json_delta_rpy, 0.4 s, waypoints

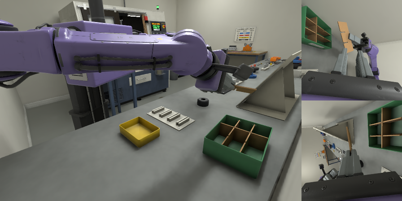R 606 -120 1066, 47 73 -49, -10 -51 -85, 2. L 550 47 1099, 33 -94 -13, -32 -24 91, 24. Base. Camera 574 -590 1196, -39 84 -38, 91 41 -3

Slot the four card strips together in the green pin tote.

{"right": {"position": {"x": 22.6, "y": -20.3, "z": -28.0}, "rotation": {"roll": -30.5, "pitch": 3.0, "yaw": -6.4}, "grip": 0.00}, "left": {"position": {"x": -22.8, "y": 50.0, "z": -4.8}, "rotation": {"roll": 21.5, "pitch": -15.2, "yaw": -19.9}}, "base": {"forward": -0.7, "left": 0.0, "turn_left": 0.0}}
